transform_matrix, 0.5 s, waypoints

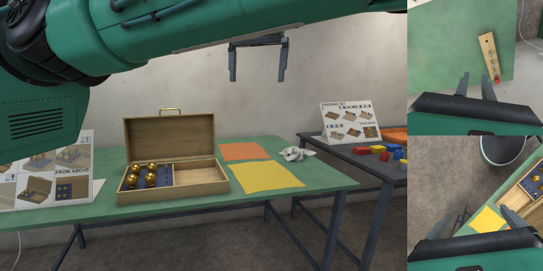R 406 -433 478, 0 0 -100, 0 100 0, 110. L 390 612 249, 20 5 -98, -27 96 0, 27. Base. Camera -116 -583 494, 82 48 -30, 50 -87 -2
right matrix: -1.000 0.000 -0.002 0.406 0.000 1.000 0.001 -0.433 0.002 0.001 -1.000 0.478; gripper: 0.110
left matrix: -0.942 -0.269 0.201 0.390 -0.263 0.963 0.054 0.612 -0.209 -0.002 -0.978 0.249; gripper: 0.027
base: 0.000 0.000 0.000

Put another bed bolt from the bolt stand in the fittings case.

right matrix: -1.000 0.000 -0.001 0.406 0.000 1.000 0.001 -0.433 0.001 0.001 -1.000 0.478
left matrix: -0.941 -0.270 0.202 0.366 -0.263 0.963 0.060 0.668 -0.211 0.003 -0.978 0.154
